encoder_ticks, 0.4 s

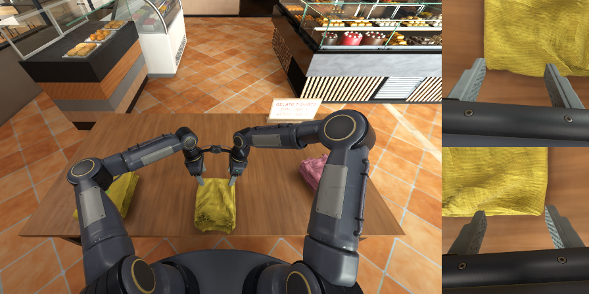R joints 4 56 26 91 -37 51 -49, 479 -43 907, -11 20 -97, 99 1 -11, 68. L joints 33 80 73 93 -80 83 -32, 481 82 906, -11 -20 -97, -99 0 11, 68. Torso joints 582. Base. Head 0 49. Camera 53 0 1593, 66 0 -75, 0 -100 0
2092,2681,2338,3086,1629,2628,1495,68,2424,2958,2879,3103,1139,2995,1686,68,582,0,0,2048,2048,2602

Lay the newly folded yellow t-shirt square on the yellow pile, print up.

2092,2700,2338,3051,1632,2643,1481,68,2409,2967,2872,3064,1146,2999,1663,68,582,0,0,2048,2050,2602
